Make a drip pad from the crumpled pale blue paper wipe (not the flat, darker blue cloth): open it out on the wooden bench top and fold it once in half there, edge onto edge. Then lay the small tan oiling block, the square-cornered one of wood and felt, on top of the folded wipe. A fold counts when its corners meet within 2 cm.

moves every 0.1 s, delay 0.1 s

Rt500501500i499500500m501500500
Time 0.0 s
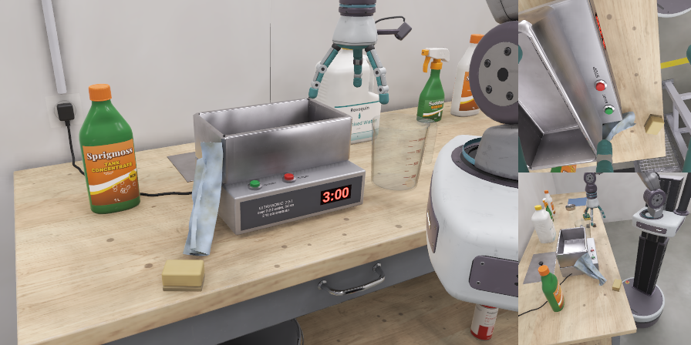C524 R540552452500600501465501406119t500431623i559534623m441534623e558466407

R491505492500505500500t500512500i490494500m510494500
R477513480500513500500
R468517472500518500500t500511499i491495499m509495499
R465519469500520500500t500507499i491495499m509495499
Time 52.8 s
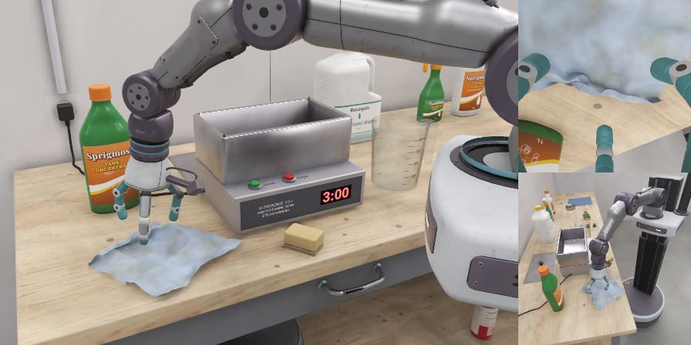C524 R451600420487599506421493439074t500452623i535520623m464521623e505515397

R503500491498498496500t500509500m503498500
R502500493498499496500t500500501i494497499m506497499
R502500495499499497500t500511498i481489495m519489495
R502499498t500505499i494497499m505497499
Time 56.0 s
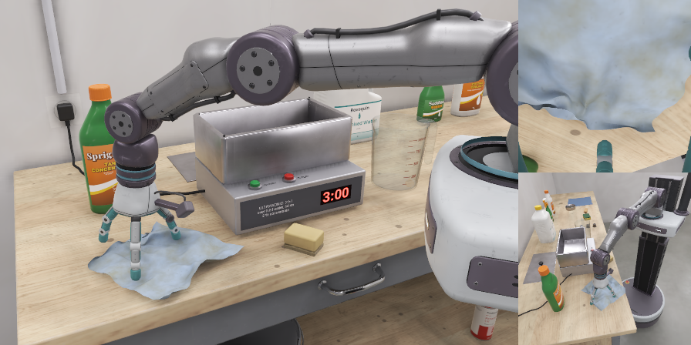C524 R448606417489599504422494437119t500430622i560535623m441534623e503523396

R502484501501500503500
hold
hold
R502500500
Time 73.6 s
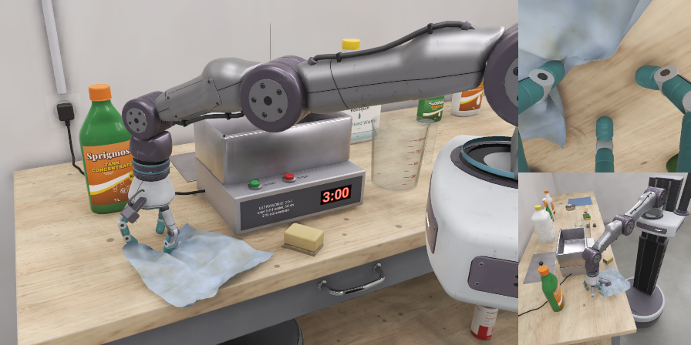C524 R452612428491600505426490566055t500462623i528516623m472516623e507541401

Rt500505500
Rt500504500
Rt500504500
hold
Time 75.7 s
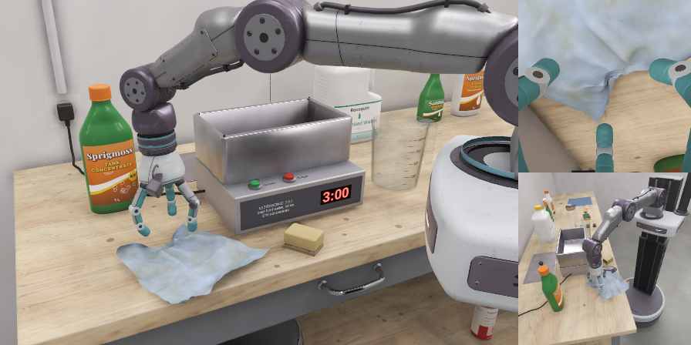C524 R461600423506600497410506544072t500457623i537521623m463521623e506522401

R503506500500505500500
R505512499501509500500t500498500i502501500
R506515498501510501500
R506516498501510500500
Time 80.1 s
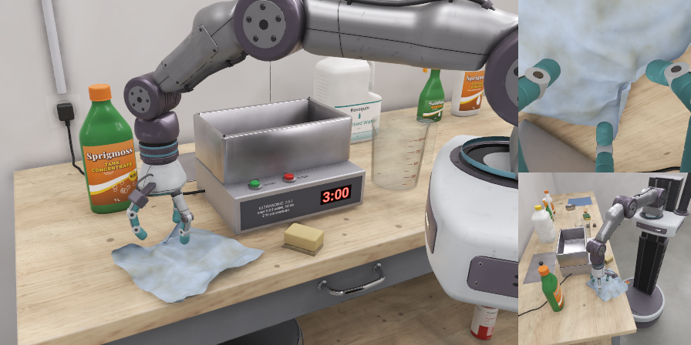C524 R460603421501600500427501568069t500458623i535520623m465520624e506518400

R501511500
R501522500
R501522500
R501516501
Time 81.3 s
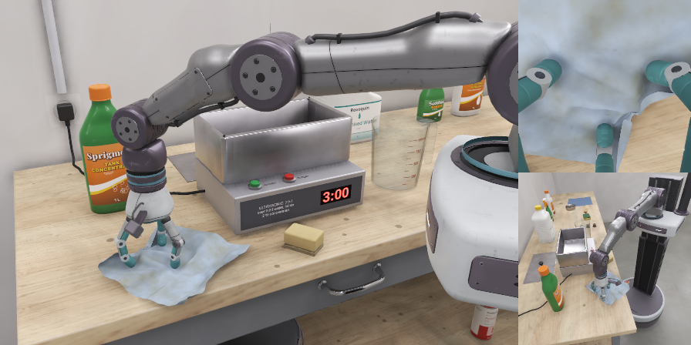C524 R454612416500600500414500552070t500458623i535520623m463521623e504533397

R493502484499464499500
R496502485500461500500
R499502488500459500500m502499500
R501502491500458500500i501501501
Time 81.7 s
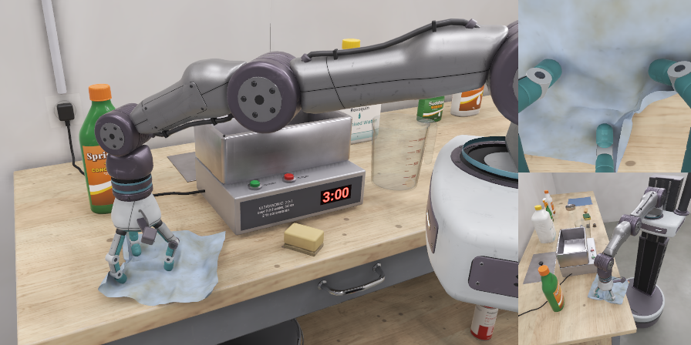C524 R451612409500600500400500494071t500458623i537521623m463521623e503537392

R502502493500457500500
R503502496500457499500
R504502498500457499500
R506502499500457500500
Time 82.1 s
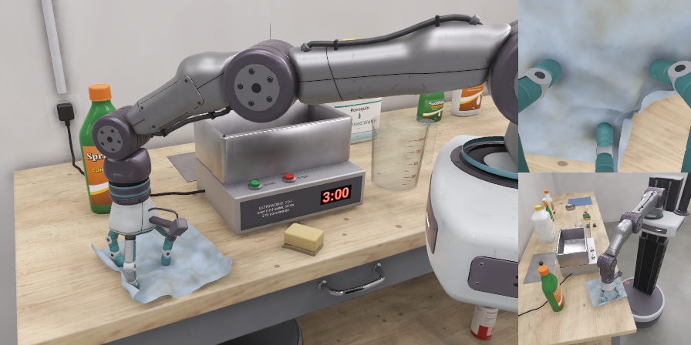C524 R451612407500600500418500442070t500458623i537521623m464520623e502534391

R509502500500457500500i500500501
R511502501500457500500
R513502503500458500500
R514502506500458500500m500500501
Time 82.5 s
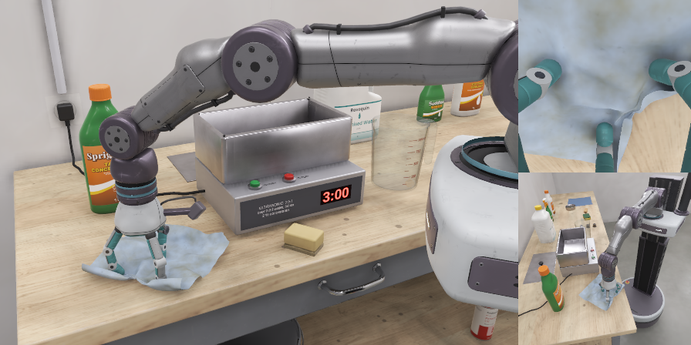C524 R454612407500600500468500405070t500458623i537521623m465520623e502528392

R515502510500458500500
R515502512500459500500m500500501
R515502513500462500500
R514502513500466500500
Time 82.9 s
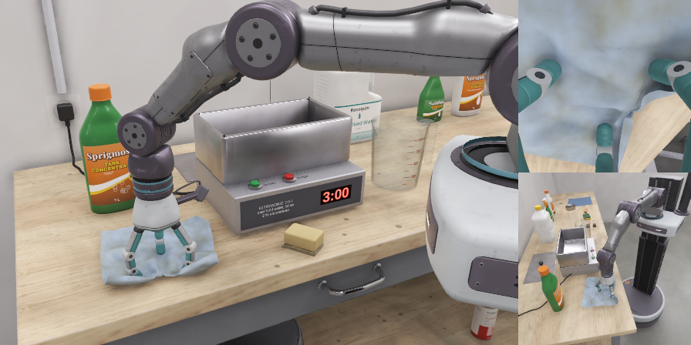C524 R459612411500600500527500404071t500458623i537521624m463521623e503522395

R512502513500470500500
R510502512500473500500m502499500
R508502510500478500500
R506502508500484500500
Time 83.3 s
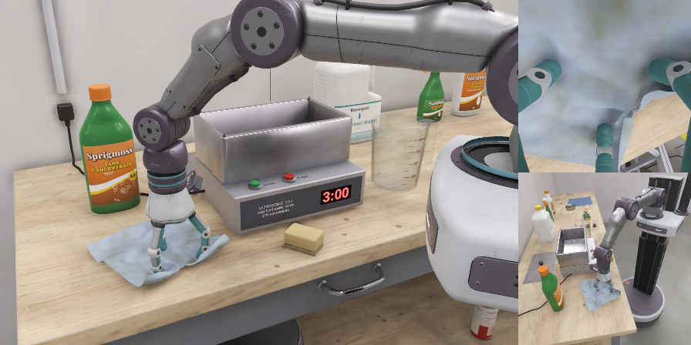C524 R463612416500600500564500424071t500458623i536521624m463521623e505520398

R503502505500491500500m502499500
R502502502i500500499
hold
Rm502499500
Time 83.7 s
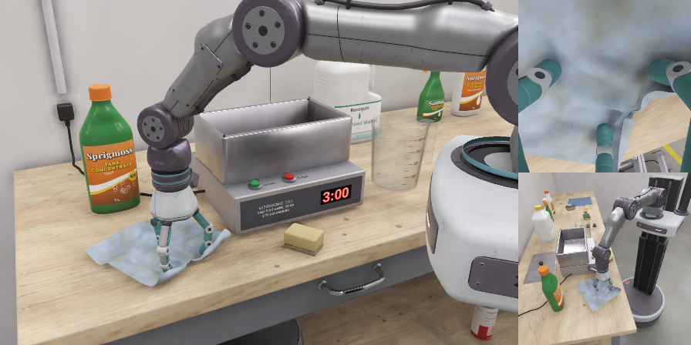C524 R464612417500600500572500431070t500458623i536521623m463521623e505519399

hold
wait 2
R503501499499500499500t500496499i503502500m499500500
R504500498499500498500t500493499i505503500m497502500
R505500497499500497500t500489499i507504500m492504500
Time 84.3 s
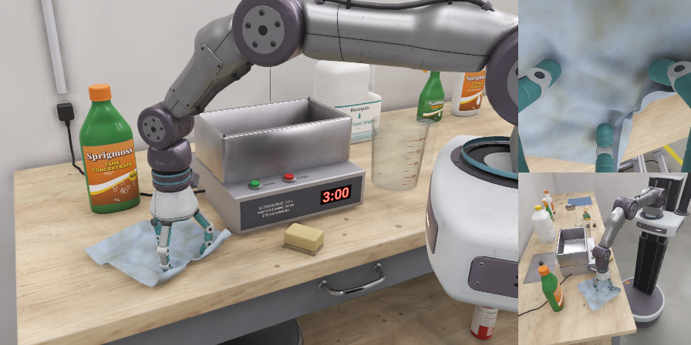C524 R465613417500600500572500431071t500457623i537521623m464521623e505519399

R505499497499500497500t500492500i504502500
R505499497t500487500i508504501m488507500
R505499496t500492500i504502500m495503500
R505500496t500486498i509505500m492505500
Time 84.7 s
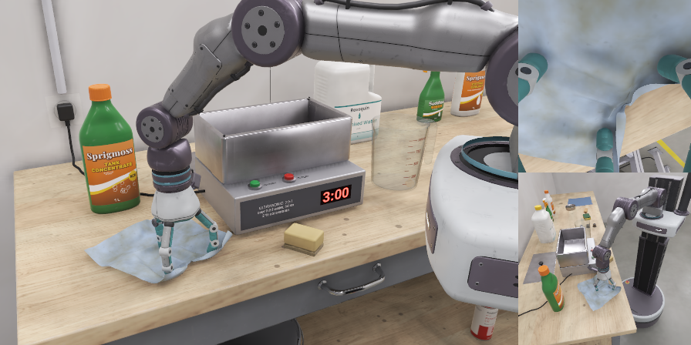C524 R466612415504600499572496431093t500444623i545526623m454527623e505518399

R505500497t500492499i504502500m497502500
R505499497t500487498i509505500m492505500
R505499497t500494499i504502500m497502500
R506499497t500494500i509505500m492505500
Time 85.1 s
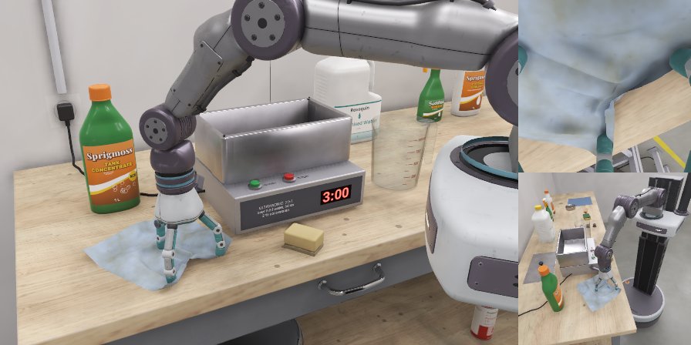C524 R468612414504600499572496431114t500431621i552530623m447531623e505516398

R506499497t500500502
R503500499500500501500t500502502
R502498500
R501486501500500501500
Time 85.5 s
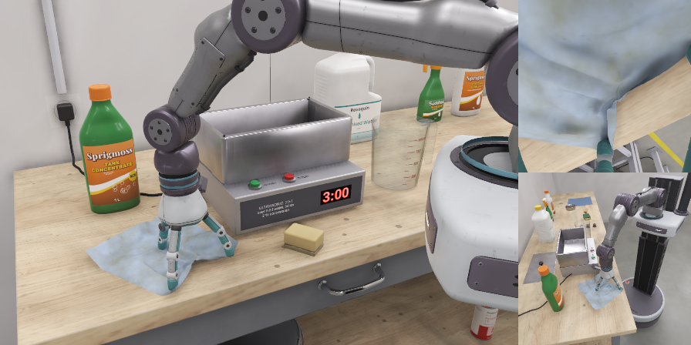C524 R469612413503600499572497431119t500430622i560534623m441534623e505515398

R501474501501500502500
R502469500501500503500
R502470500
R501481500500500501500
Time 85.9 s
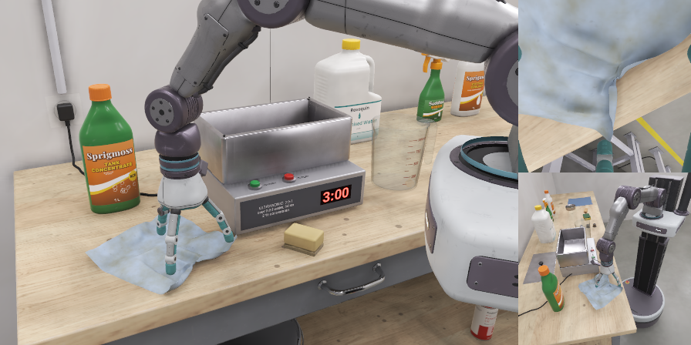C524 R469602413500600500572500431119t500431623i560534623m441534623e508504397

hold
R501499501
hold
hold
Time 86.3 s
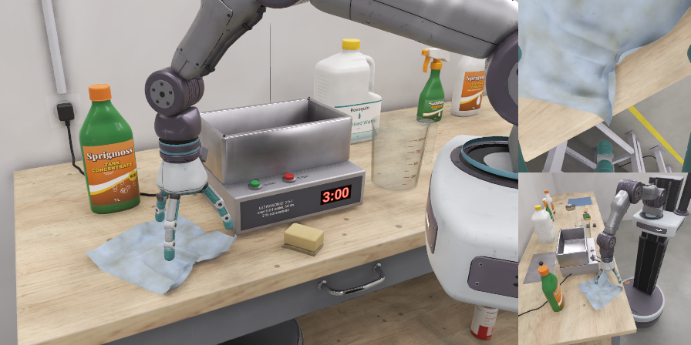C524 R469598413500600500572501431119t500431623i560534623m441534623e508502396

hold
R496500505501517502500t500511500i490494500m510494500
R490501509501534504500t500513500
R488501511501541505500t500511500i491495499m509495499
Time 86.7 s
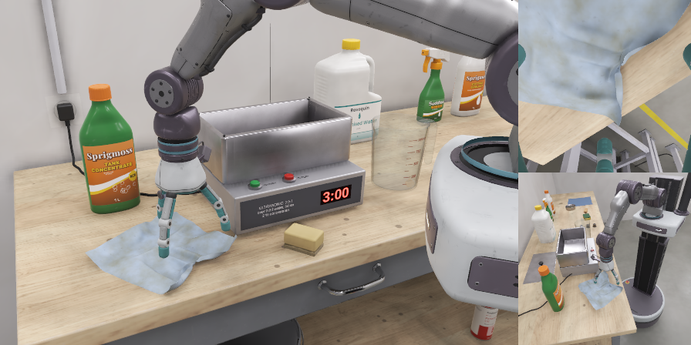C524 R467599414497600501553503415106t500440623i552530624m448530624e508504397

R487500511500541505500t500507500i492495499m508495499
R487500511499541506500t500506500i491495500m509495500
R488501511499541506500t500505500i490494500m510494500
R488500511498541506500t500506500i490494500m510494500
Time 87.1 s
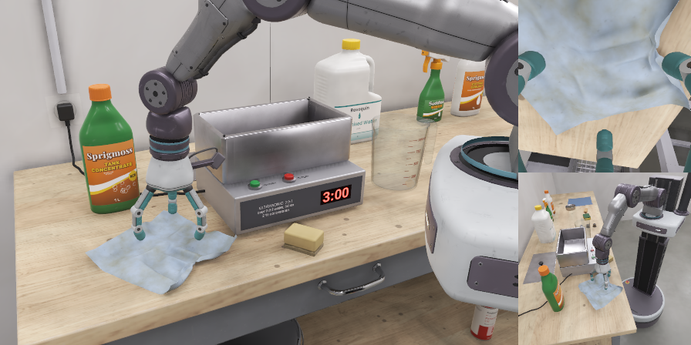C524 R461599419491599504494504400085t500449623i542524623m458524623e507507398

R488500511498541506500t500507500i490494500m510494500
R488500511497541507500t500507500i490494500m510494500
R488501511496541507500t500508500i490494500m510494500
R487501511496541508500t500508500i490494500m510494500
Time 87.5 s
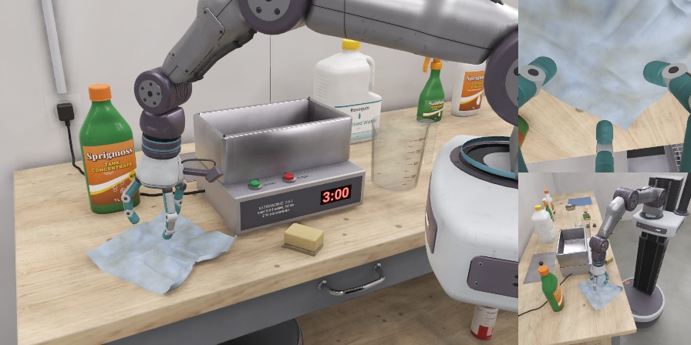C524 R456599423485599507444498417065t500456623i532518623m468518623e507510399

R487501511495541508500t500508500i495497500m505497500
R488500511494540508500t500512500i495497500m504498500
R488500511494540508500t500506500i499499500
R487500511493540509500t500508498i487493496m513493496
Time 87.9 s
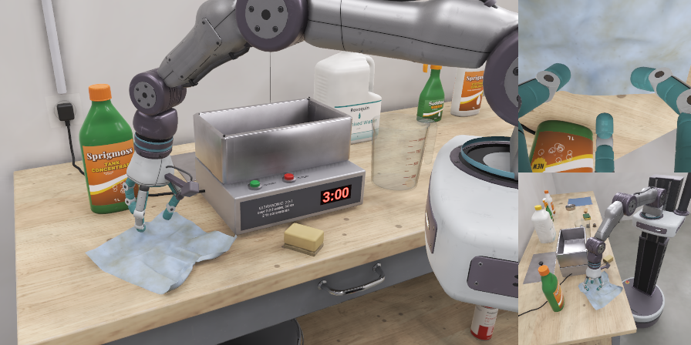C524 R449600429479597511406482472045t500468623i524514623m476514623e506517401

R487501511493540509500t500505500i499499500m501499500
R488501511492540509500t500509498i491495497m509495497
R488500511492540510500t500502500i505503501m495503501
R487500511491539510500
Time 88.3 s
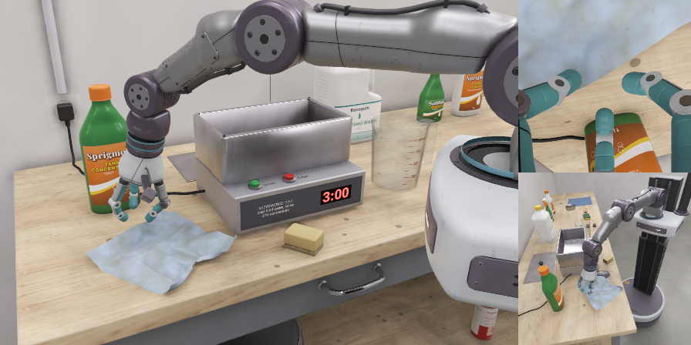C524 R444600433474596513408471525030t500475622i518510622m482510622e506522402

R488501510491536509500t500498501
R494501506494523506500
R499500503
R501499501500501501500
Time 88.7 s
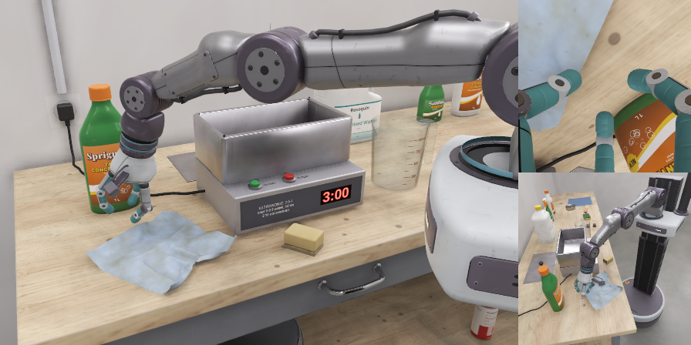C524 R439601436470594516430467563039t500474623i523513623m477513623e506532403

hold
hold
R506506495499500498500t500493500i506503500m494503500
R511513491498500496500t500486500i512507500m488507500
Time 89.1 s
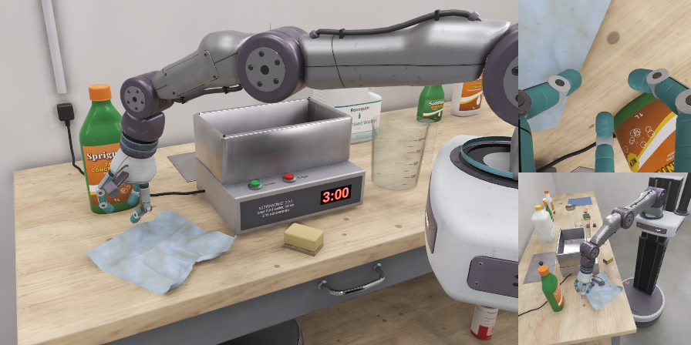C524 R440601436470594516430467563040t500474623i523513623m477513623e506532403

R509517492498500496500
R505517496498500497500i507504500m493504500
R503514499
R503509499
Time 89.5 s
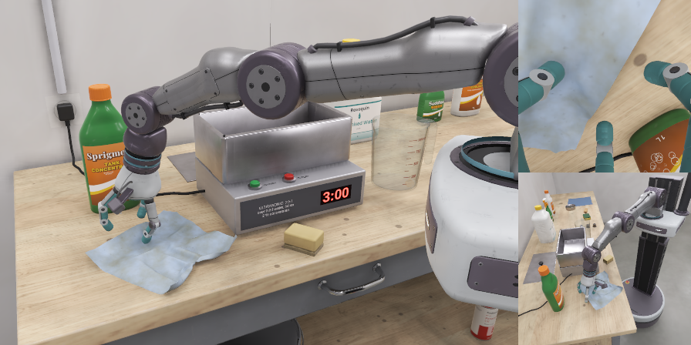C524 R442609433475596513429473564066t500460623i534520623m466520623e507539402

R506505497499500498500
R509502494498500496500
R511502492497500495500
R511502491497500494500
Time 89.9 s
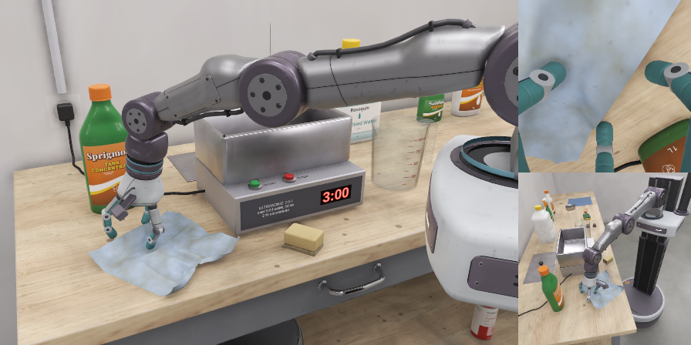C524 R445610431478597511428477565065t500462623i534520623m466520623e507539401

R511502491497500494500t500497501
R510502493497500495500
R507501496t500496501
hold
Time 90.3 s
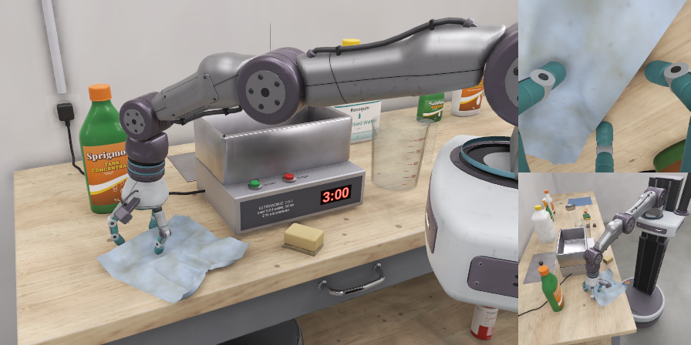C524 R449611428486599507426485566065t500462623i534520623m466520623e506537401

hold
R501500500500500500500t500496500
hold
hold
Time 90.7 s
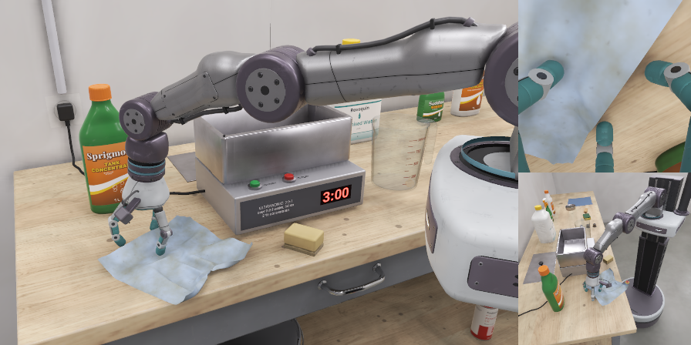C524 R449611427487599506426486566066t500459623i534520623m466520623e506537401

hold
R503501499499500499500t500503500i496498500m504498500
R505502497499500497500t500510500i491495500m509495500e502515498
R506502496499500497500t500506500i497498500m503498500e501514499
R505501497499500498500t500505499i494496499m506496499
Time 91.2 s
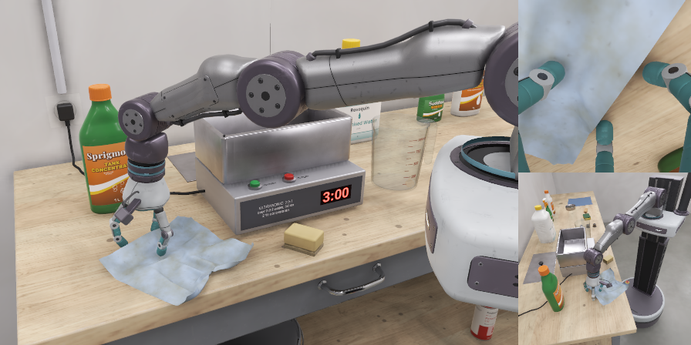C524 R450611427489599505426488566060t500462623i531518623m469518623e506540400

R504500498499500498500t500504500i496498500m504498500
R503498498t500511500i490494500m510494500e498497501
R502496499t500511501i491495501m509495501e497492502
R502496501t500511500i490494500m510494500e498492502
